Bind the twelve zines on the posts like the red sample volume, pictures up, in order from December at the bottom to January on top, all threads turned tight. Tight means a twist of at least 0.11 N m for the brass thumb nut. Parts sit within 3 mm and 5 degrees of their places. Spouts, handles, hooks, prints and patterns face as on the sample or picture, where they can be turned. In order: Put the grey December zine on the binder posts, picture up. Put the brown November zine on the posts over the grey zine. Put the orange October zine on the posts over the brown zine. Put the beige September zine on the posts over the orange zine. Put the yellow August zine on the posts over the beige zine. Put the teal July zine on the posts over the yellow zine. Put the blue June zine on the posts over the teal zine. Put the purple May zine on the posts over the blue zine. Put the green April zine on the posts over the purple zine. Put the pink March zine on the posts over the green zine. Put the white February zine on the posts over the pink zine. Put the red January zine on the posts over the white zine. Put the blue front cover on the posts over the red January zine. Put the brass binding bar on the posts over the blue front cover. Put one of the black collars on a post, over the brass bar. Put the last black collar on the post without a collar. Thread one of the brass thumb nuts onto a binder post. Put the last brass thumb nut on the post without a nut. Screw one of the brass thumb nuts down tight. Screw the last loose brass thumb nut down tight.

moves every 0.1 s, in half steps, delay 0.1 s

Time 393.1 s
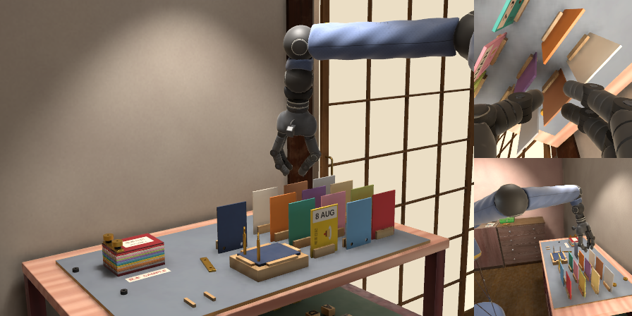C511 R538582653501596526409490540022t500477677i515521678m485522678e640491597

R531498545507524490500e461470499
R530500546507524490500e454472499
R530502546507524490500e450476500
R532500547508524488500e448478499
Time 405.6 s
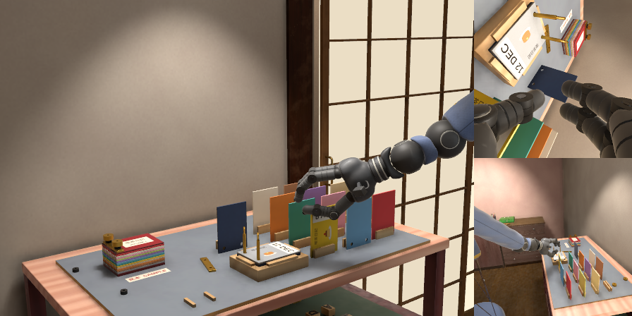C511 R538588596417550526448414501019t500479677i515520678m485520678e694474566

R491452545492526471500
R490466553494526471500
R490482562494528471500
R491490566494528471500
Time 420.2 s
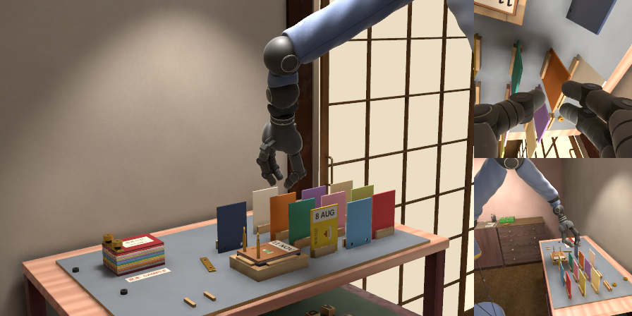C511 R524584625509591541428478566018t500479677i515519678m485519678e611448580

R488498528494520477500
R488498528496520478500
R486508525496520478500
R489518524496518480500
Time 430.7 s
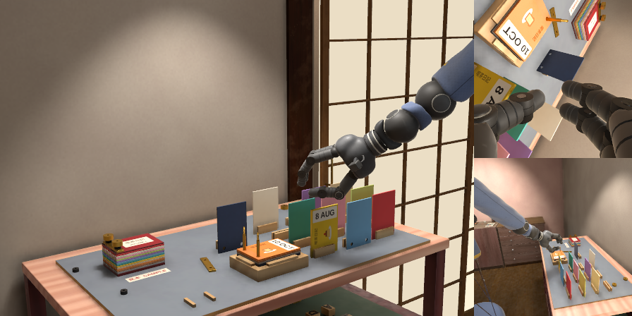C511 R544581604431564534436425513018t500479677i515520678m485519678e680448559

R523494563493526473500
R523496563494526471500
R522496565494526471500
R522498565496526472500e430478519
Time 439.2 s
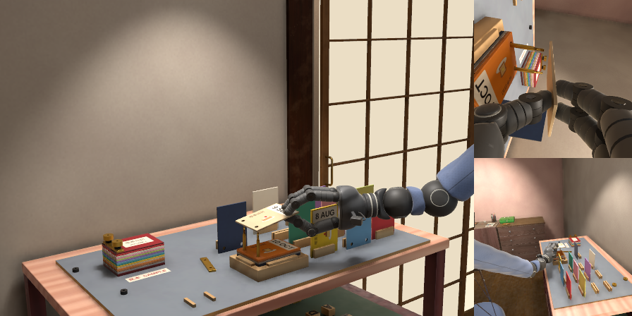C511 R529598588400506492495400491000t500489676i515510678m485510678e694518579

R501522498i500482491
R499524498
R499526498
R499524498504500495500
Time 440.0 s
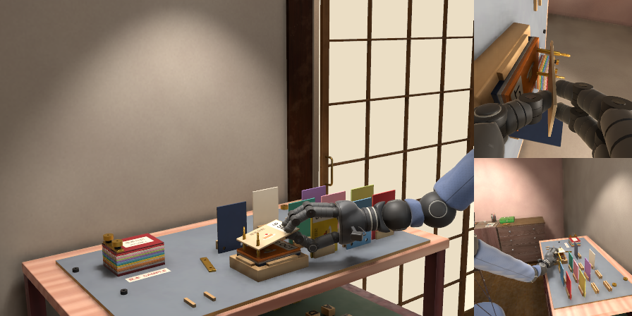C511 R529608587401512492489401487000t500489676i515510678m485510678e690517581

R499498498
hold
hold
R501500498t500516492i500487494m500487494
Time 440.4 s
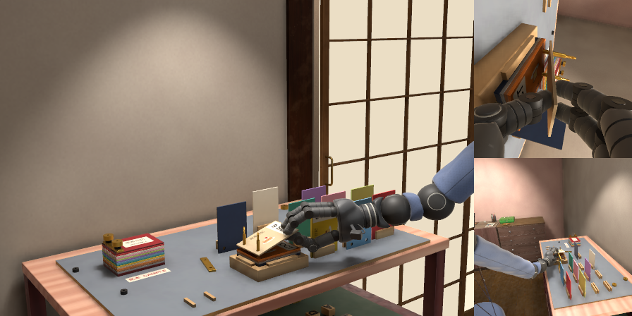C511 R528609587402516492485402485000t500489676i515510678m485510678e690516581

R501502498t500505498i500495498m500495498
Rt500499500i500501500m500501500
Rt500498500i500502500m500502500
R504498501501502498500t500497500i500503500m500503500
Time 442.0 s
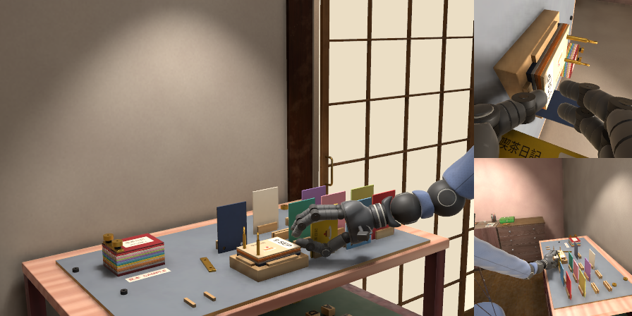C511 R537613592404526504473404487013t500482676i515517678m485517678e697510576

R513422498520480496500
R506410500526474495500m500501500
R504410501526472495500e514442473
R503418505527472493500e507446477
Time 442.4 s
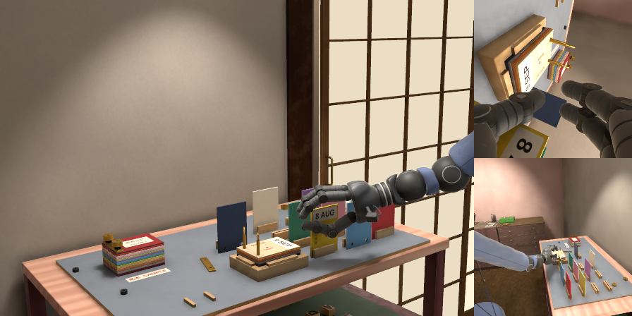C511 R539595591405530492474409467018t500479676i515520678m485520678e701497569

R504430507527472493500
R505444510526472495500
R509458513525474495500
R511474514525474495500
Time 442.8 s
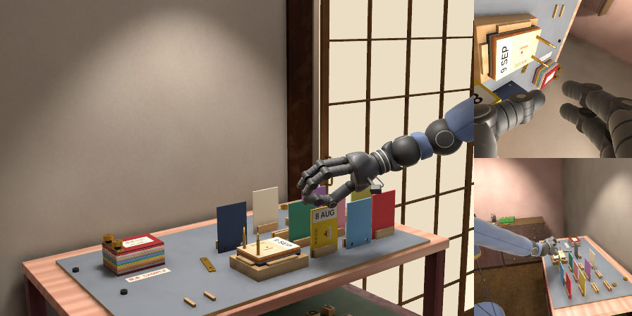C511 R541584593409536482478418448018t500479676i515520678m485520678e701486566

R512486514527472493500
R512494514527472493500
R512498516527472493500
R512500514526472495500
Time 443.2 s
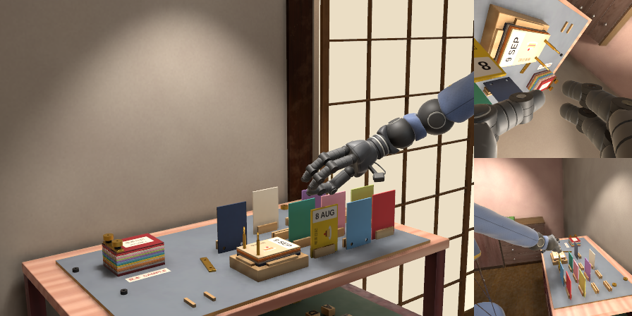C511 R544582596415545472486430429018t500479676i515520678m485520678e695477567

R514498517526474495500
R514498515525474493500
R514498515525474493500
R512498514527472493500
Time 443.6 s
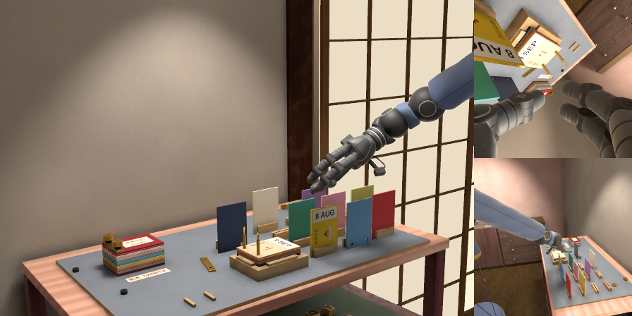C511 R547582600424555465499445416018t500479676i515520678m485520678e687468568

R514498515527472493500
R514498515527474493500
R514498515527474493500
R514498515527474493500
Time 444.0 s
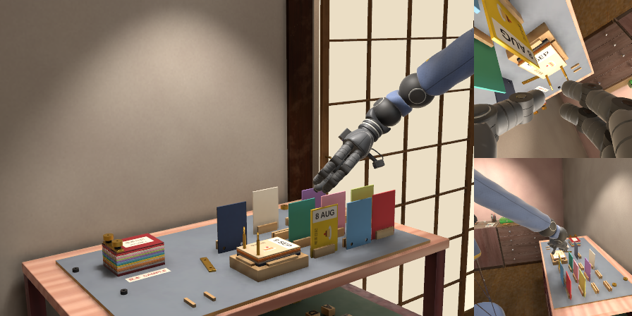C511 R550582603434565463515462409018t500479676i515520678m485520678e677458568

R515498513525474493500
R515496513525472493500
R514498515527472493500
R512500514526474495500
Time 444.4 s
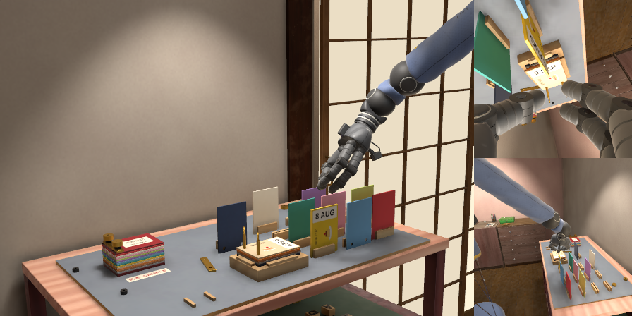C511 R554583607446576464534481408018t500479676i515520678m485520678e666447566

R513504512526474495500
R514520510527474493500
R512536508525476493500
R509538505520480496500
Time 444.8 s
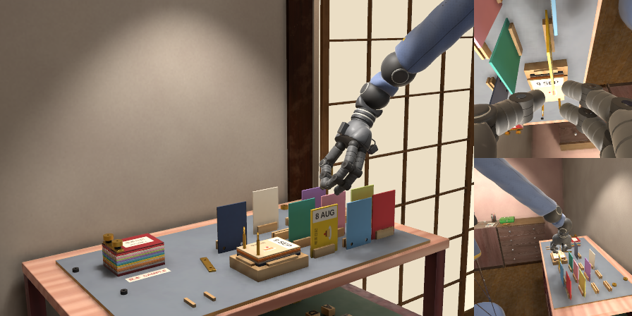C511 R557586610455583469549494413018t500479676i515520678m485520678e653439566

R506532502513486498500
R504518501507494498500
hold
hold
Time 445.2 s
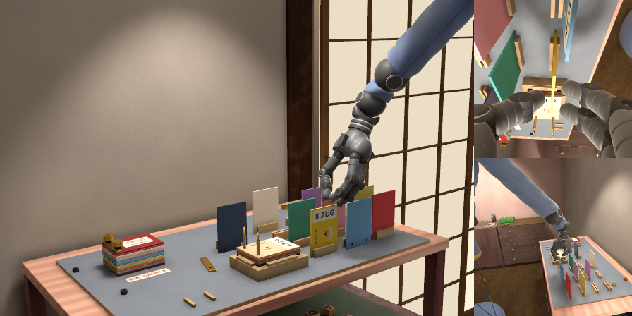C511 R557593611459587472556500417018t500479676i515520678m485520678e649439567

hold
hold
R503506497
R503516497
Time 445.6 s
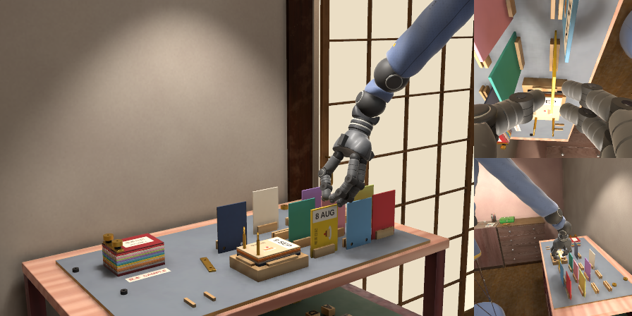C511 R557592611459587472556500417018t500479676i515520678m485520678e648439567

R502528499
R502534499t500503500i500496500m500496500
R503532497t500504500i500495500m500495500
R501522496i500495500m500495500
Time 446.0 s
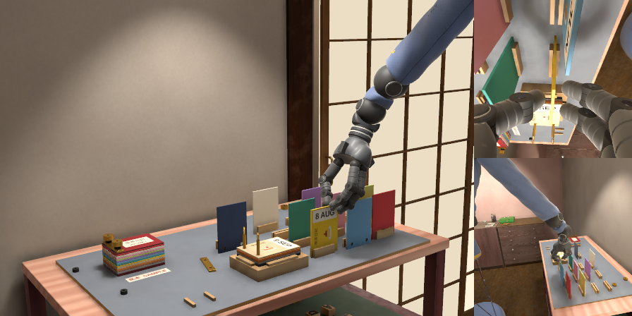C511 R558599611459587472556500417016t500480676i515518678m485518678e647443571

R501508498t500504501i500495500m500495500
Rt500504501i500495500m500495500
Rt500504500i500495500m500495500
Rt500506500i500494500m500495500
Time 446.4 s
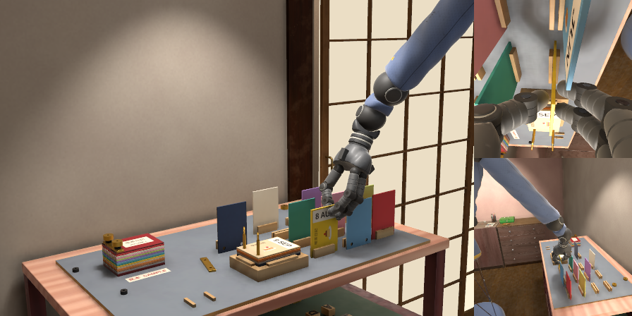C511 R558601611459587472556500417005t500485677i515512678m485512678e647444572

R501498496t500506500i500495500m500495500
R501494496t500505498i500497498m500497498
R501480496t500513493i500490495m500490495
R501460498t500520488i500484491m500484491
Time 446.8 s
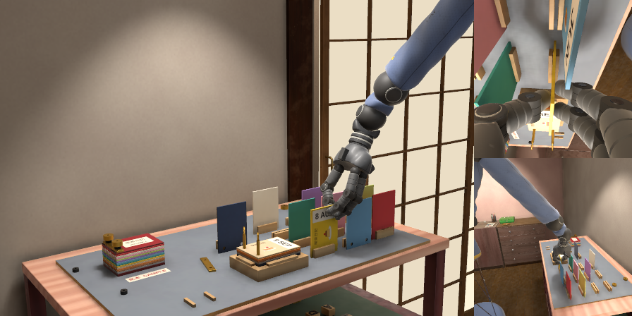C511 R558601611459587472556500417000t500487677i515510679m485510679e648443571

R502434499495504503500t500521488i500483491m500483491e515480479
R502414499489510503500t500522489i500483492m500482492e530482476
R502398499480516504500t500521489e551494476
R502392501474518505500e566510482
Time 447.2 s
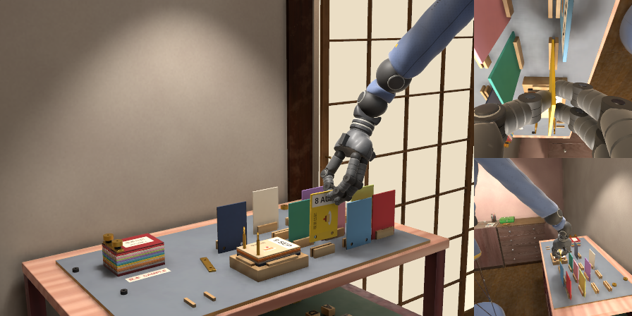C511 R558587611456585470552496414000t500489676i515509677m485509677e654438564

R501404498469522505500e574528491
R495422494469524507500e577544502
R489450488468524509500
R486476485468522509500
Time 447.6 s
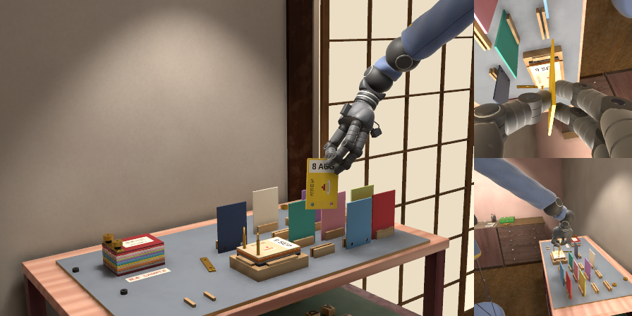C511 R557568610447575461538480410000t500489676i515509677m485509678e670444562

R482500482467522507500
R479510481467524507500
R477516481469524507500
R479518479469524507500
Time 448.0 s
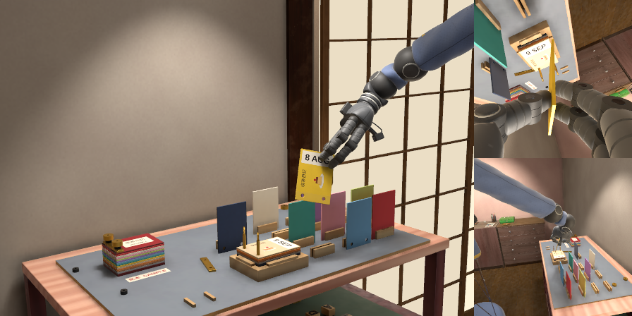C511 R553568607436562455524460412000t500489676i515509677m485509678e683461566

R479518479469524507500
R477516479469524507500
R477516479469524505500
R479516479469524505500
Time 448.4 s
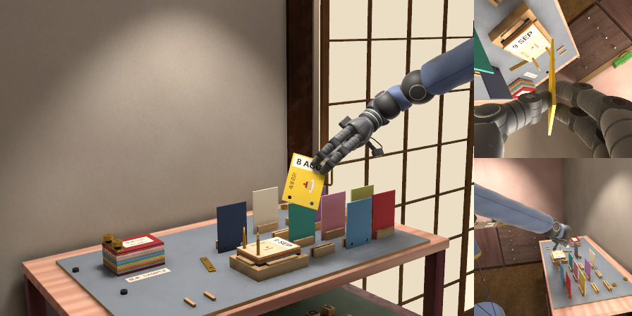C511 R548572603425548454511441420000t500489676i515509677m485509678e693479569

R480518477469524507500
R478518477469524507500
R479518479469524507500
R479516479469524507500
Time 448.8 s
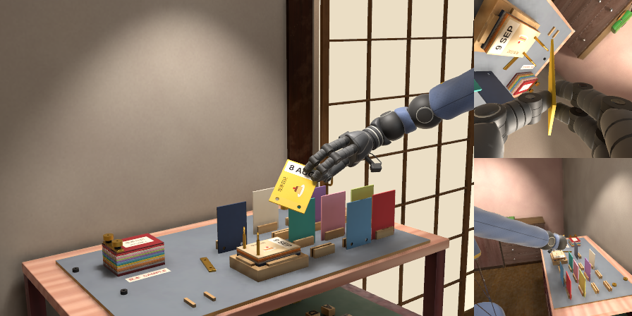C511 R543576599415534459502424435000t500489676i515509677m485509678e700495569

R479516479471524506500
R478516477471524506500
R477518479469524507500
R478518477469524507500
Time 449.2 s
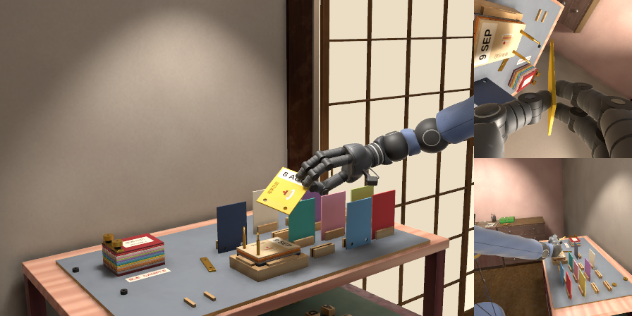C511 R537581594407520470496410456000t500489676i515509677m485509678e705508569

R477522479469524505500
R478528477469524505500
R476546476469524505500
R476558476471522506500
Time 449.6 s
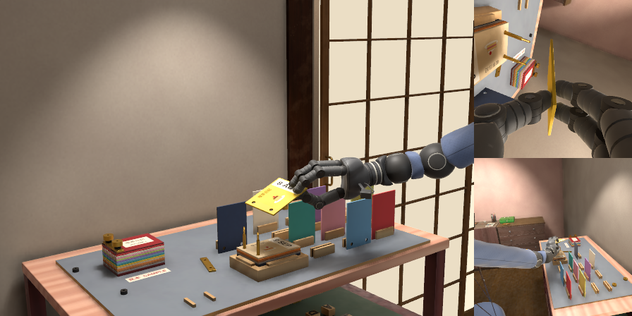C511 R533586591402511481494403476000t500489676i515509677m485509678e706519569

R480558482477518506500
R487546488484512504500e486548512
R492524491
R497506495498502499500
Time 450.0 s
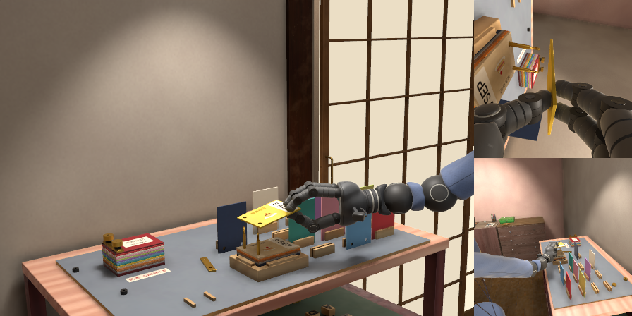C511 R529597588401505491496400491000t500489676i515509677m485509678e703528572

R499500496
R501498498
hold
hold
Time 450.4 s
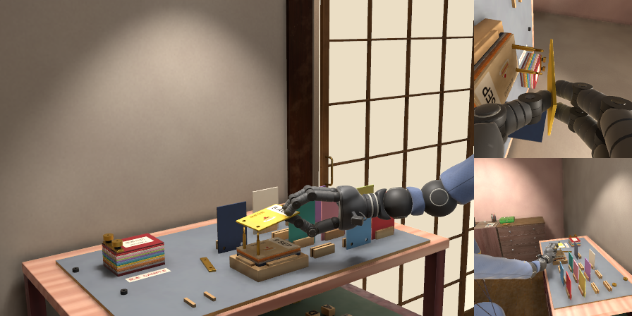C511 R529597588400505492495400491000t500489676i515509677m485509678e703528572

R499504498501502498500
R499512496499504498500
R499518496
R501520498500502500500
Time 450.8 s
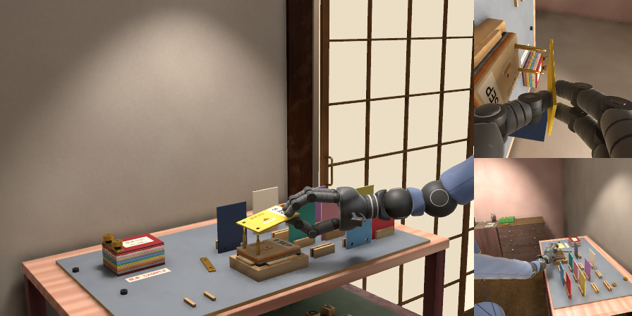C511 R529599588400507493494400492000t500489676i515509677m485509678e703529572

R498522499
R499526498
R499522496503500497500
R499518496507500492500
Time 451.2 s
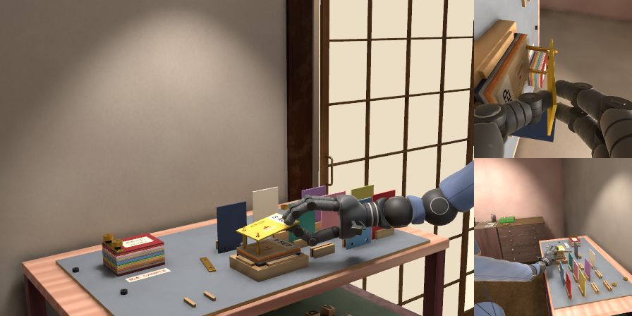C511 R529605588400507494494401492000t500489676i515509677m485509678e700530574

R497510497511500484500
R495504496511500483500
R497498495508500488500
hold
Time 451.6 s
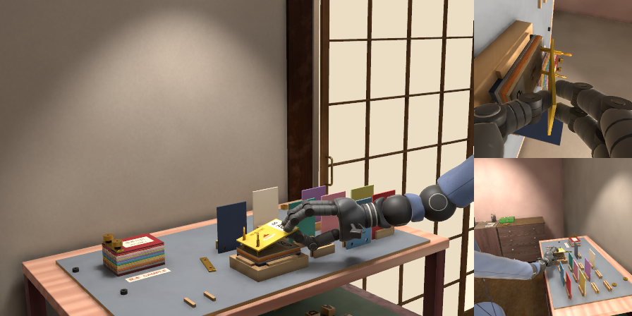C511 R528607587402517495484402485000t500489676i515509677m485509678e699525575

hold
hold
R500500500t500511496i500491497m500490496
R498502499t500501500i500499500m500499500
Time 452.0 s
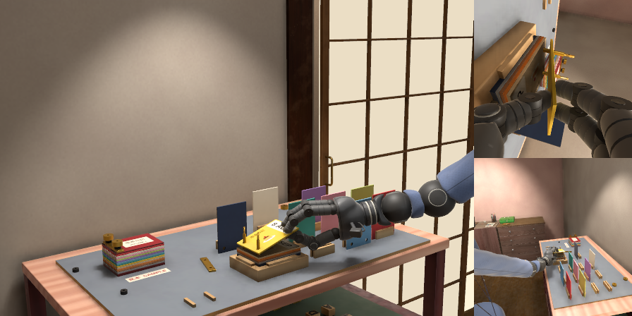C511 R529608587402518495483403485000t500489676i515509678m485509678e699525575

Rt500499500i500501500m500501500
R501498498t500498500i500503500m500503500
R504498501500502500500t500497499i500503499m500504499
R507500504501504498500t500495499i500505499m500506499
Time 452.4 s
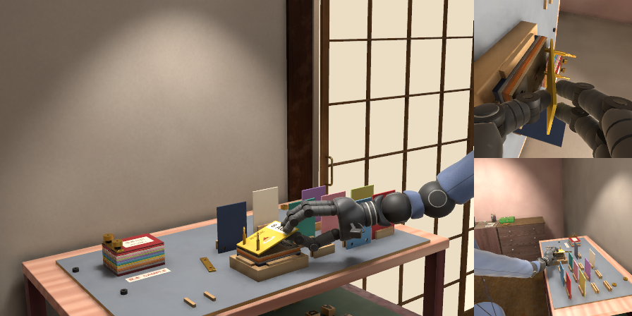C511 R529608588402518495483403485004t500486676i515512678m485512678e699525575

R512502508500508494500t500495500i500504500m500505500
R516504511500508492500e514500489
R516504511500508494500i500502501e511498491
R516506509500508494500e511496491
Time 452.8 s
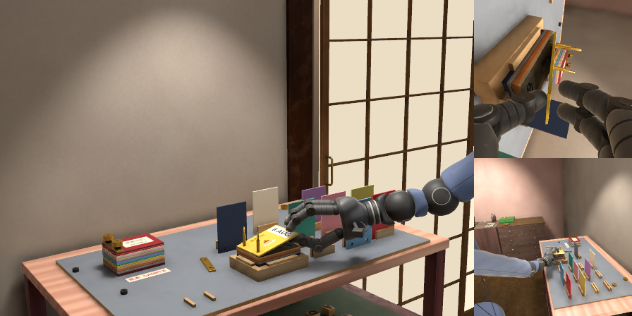C511 R532610590402522500478403486013t500481676i515516678m485517678e702524573

R512506508500508494500
R510508507500508494500
R507514506499506496500
R509516505501506496500t500497500i500503500m500503500
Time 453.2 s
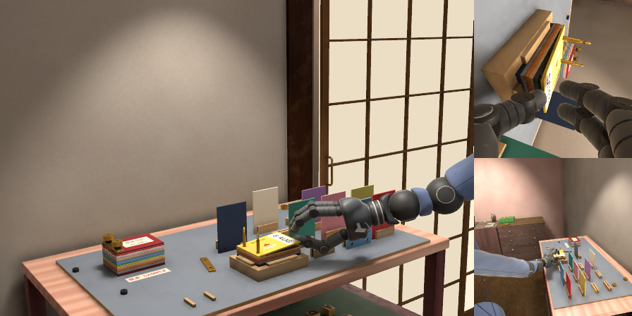C511 R534612592404526505474404487013t500482676i515517678m485517678e703522571

R516500496501504496500
R524474490500504494500t500498500
R517440491498512487500
R506416495494522477500
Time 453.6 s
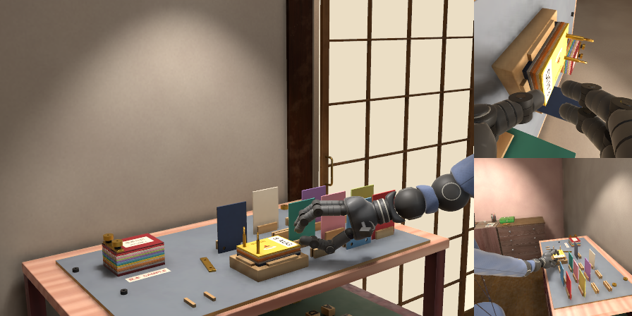C511 R538605592406533512466406491019t500478676i515519678m485519678e708517567

R498408501492526472500e514422475
R494414505492526471500e496422486
R493426508494526471500e482422499
R491440510494526471500e462422514
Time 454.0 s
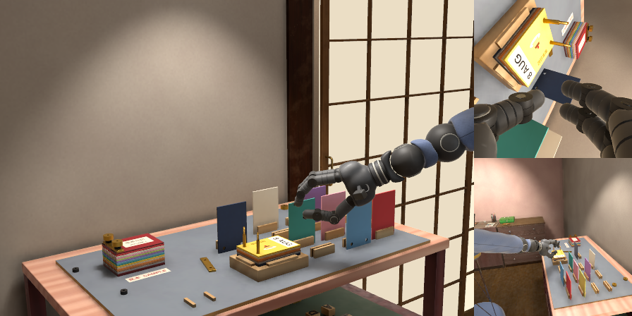C511 R538591593417550525449414502019t500478676i515519678m485520678e708499564

R490456514494526471500e444428527
R489470517495526469500e428436539
R490484520493528469500
R490492520492528471500
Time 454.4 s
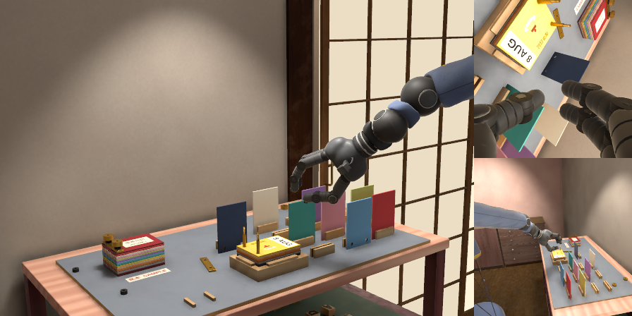C511 R537584598436568536433427518019t500478676i515519678m485520678e695485570

R487496521494528471500
R487496521495528469500
R489498522493528469500
R490498520493528469500
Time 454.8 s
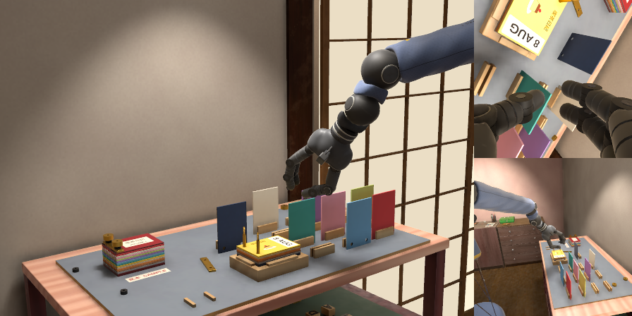C511 R536584603459580543425443535019t500478676i515519678m485520678e673480582

R489500522493528469500
R490500520495528469500
R494500515495522475500
R498500508496514484500
